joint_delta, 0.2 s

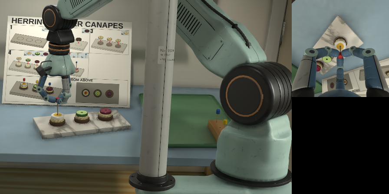R joints -43 47 70 -4 58 13, 428 432 82, -4 2 -100, 85 53 -2, 7, tips 0 -12 132, 10 6 132, -10 5 132. Torso joints 270. Base. Camera -916 326 604, 93 -11 -34, -9 -99 7

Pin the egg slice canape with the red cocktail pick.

R500504502500494500493t500503498i494496496m505496496
